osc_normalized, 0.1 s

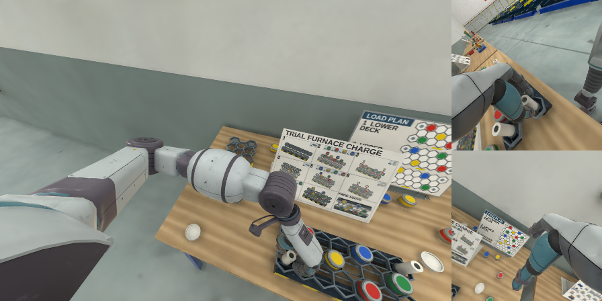R 565 -635 619, 0 0 -100, 100 0 0, 119, tips 21 -14 152, 30 130 154, 6 130 155. L 304 -125 96, -2 2 -100, 34 94 1, 31, tips 21 -31 153, 34 -83 155, 9 -82 154. Base. Head 20 46. Camera 136 27 675, 65 24 -72, 34 -94 0

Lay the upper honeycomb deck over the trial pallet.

[0.000, 0.000, 0.000, 0.000, 0.000, 0.000, -1.00, 0.000, 0.000, 0.000, 0.000, 0.000, 0.000, 0.000, 0.000, 0.000, 0.000, 0.000, 0.000, 0.000, 0.000, 0.000, 0.36, -0.001, -0.012, 0.003, 0.000, 0.000, 0.000, 0.000, 0.000, 0.000, 0.000, 0.000, 0.000, 0.000, 0.000]
